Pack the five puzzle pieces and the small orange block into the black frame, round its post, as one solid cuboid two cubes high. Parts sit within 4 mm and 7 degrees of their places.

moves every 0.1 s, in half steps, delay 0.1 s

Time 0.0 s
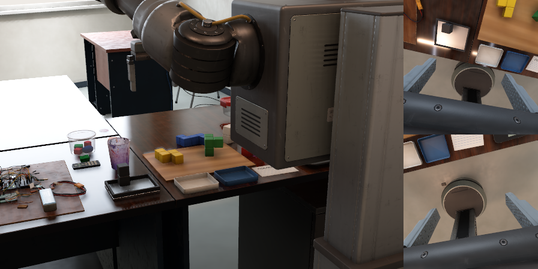C519 R565572583500600500592500540110e624496597 L466580590500600500592500540110e448504532

hold
R499500496496502499500e501462482
R501500496489504496500e499414456
R501498494483508493500e488396439
R503496493476512492500e479414445
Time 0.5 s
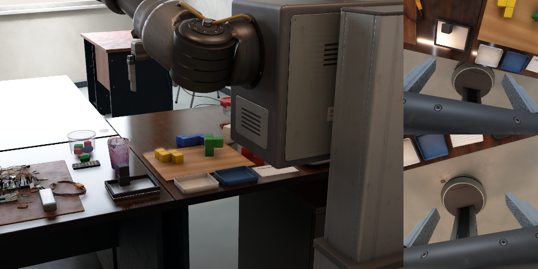C519 R565572582503600493593500537110e622483590 L466580590500600500592500540110e448504532

R503496493470514491500e476448463
R503496495468516489500e479478485
R501498496468516491500e482502501
R501498494470514493500
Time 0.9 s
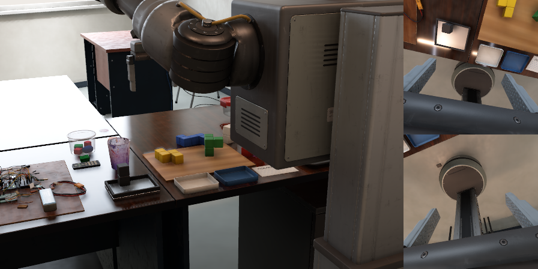C519 R566571581508595471596500527110e618476585 L466580590500600500592500540110e448504532

R501498492475510494500e491514509
R501498494481508497500e493510507
R499498496489504498500
R500500498496502499500
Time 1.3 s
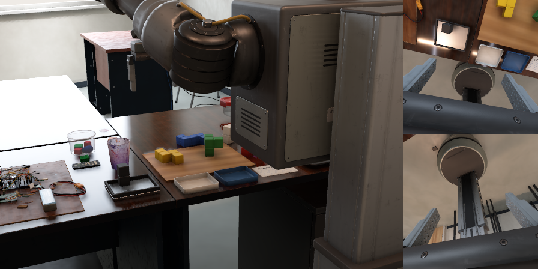C519 R566571580509590458598500521110e617478587 L466580590500600500592500540110e448504532

hold
hold
hold
B500500498
B500500492
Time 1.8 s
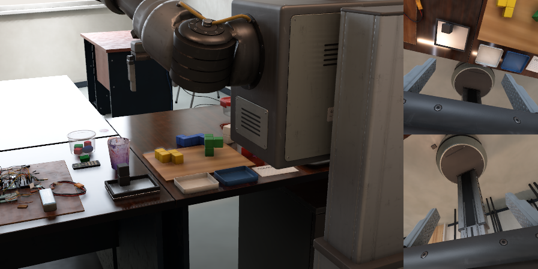C519 R566571579509590457598500521110e617479587 L466580590500600500592500540110e448504532

B499500481
B499500470
R506500499 L506498501 B499500461
B498500452
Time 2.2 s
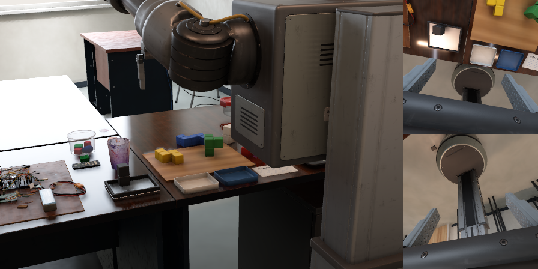C519 R575571579506590457599500513110e627479582 L476580597500600500595500532110e454504542

B497500445
R502498500 B497500437
L502498500 B498500432
B498500428
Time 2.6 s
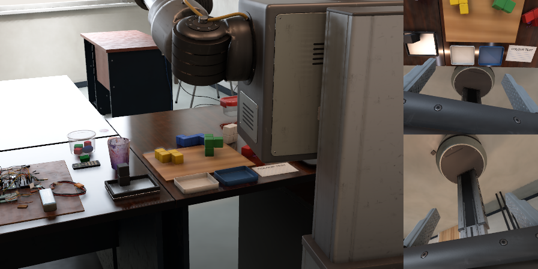C519 R596571574498590457600500494110e647478567 L503580611500600500599500514110e470504560

B497500424
B497500421
B497500420
B497500422
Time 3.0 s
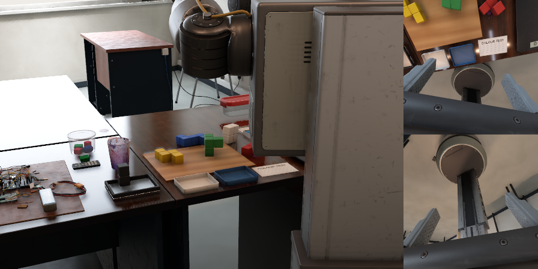C519 R624571561486590459595500468110e669479544 L543580621500600500599500488110e495504579

R500500498 L500500498 B497500424
B497500427
B497500434
B497500440
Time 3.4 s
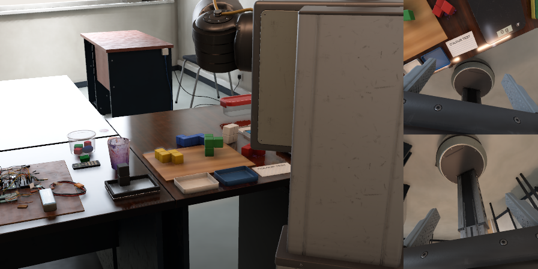C519 R641571547478590462587500450110e683479518 L573580621500600500595500469110e521504591

B498500446
B499500455
R498500502 B499500463
L496500503 B499500473
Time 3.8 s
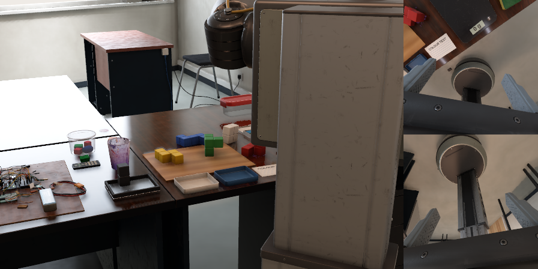C519 R651571534473590466579500438110e690479500 L596580618500600500589500455110e540504595

B499500484
R496498501 L494500501
B504500505
R496500503 B511500518
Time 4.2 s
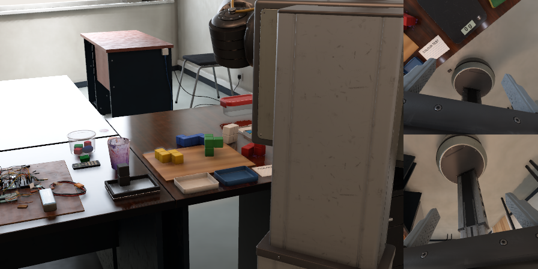C519 R653571532472590467577500436110e690479497 L599580617500600500588500453110e543504596

B519500531
L499504508 B527501543
R499502508 B534502553
L495502505 B540502561
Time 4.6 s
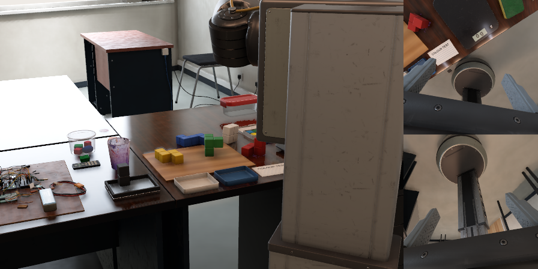C519 R649571553476590464584500446110e690479523 L585580630500600500593500464110e531504603

B544503566
B547503572
L498500500 B549503575
B550504575
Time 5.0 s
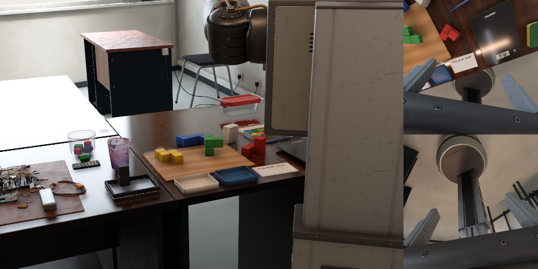C519 R635571588485590459594500465110e682479567 L556580650500600500599500485110e510504611

B550504576
B546503569
R497498496 B543503564
B539502558
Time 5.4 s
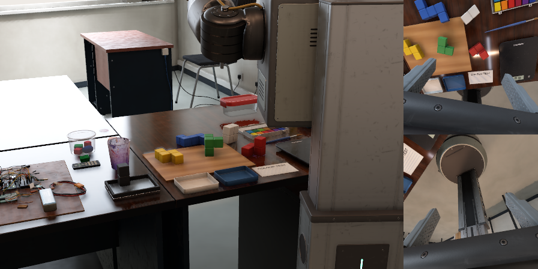C519 R611571623495590457599500489110e664479609 L519580663500600500600500509110e486504614

B533502549
B526501540
B519501529
R503498495 L504496497 B511501516
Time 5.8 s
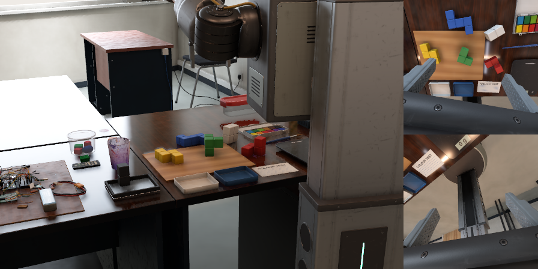C519 R598571636500590456600500500110e650479631 L502580667500600500598500520110e473504614

R505498495 L508496497 B503501507
B500501507
B500501517
B500501528
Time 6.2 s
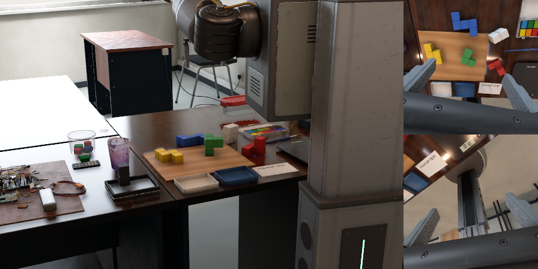C519 R595571637501590457600500504110e647479635 L499579664500600500597500524110e471504612

L490504502 B500501538
R492500501 B500501547
B500501554
B499501560
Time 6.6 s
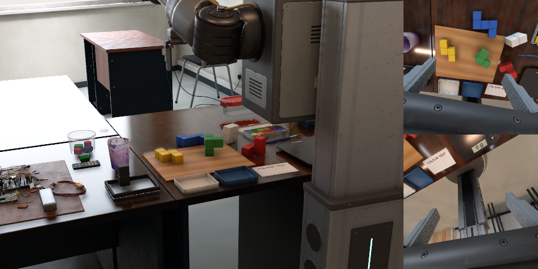C519 R580571639507590457599500516110e631479644 L480580653500600500593500536110e460504597

L500498498 B499501567
B500501572
B500501577
R496500499 L498500498 B500501579
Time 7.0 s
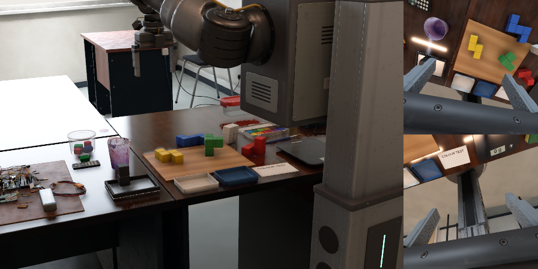C519 R556571637516590460593500537110e605479653 L456580630500600500583500555110e448504570

B500501579
B499501578
B499501577
B499501575
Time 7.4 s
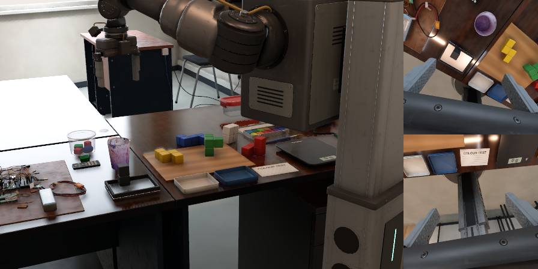C519 R530571629526590465581500559110e573479657 L434580598500600500568500574110e441504538

B499501570
B499501565
B500501559
B500501551
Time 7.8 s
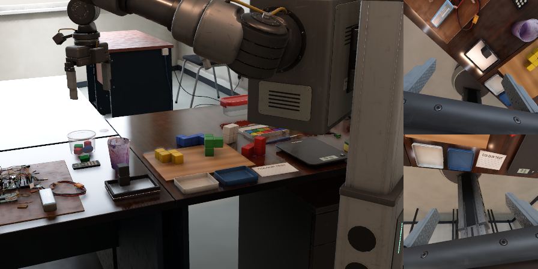C519 R510571618532590471568500574110e548479654 L423580568500600500551500586110e441504511

R502500502 B499501544
R503500504 B499501535
L502500502 B499501525
L503500504 B499501515
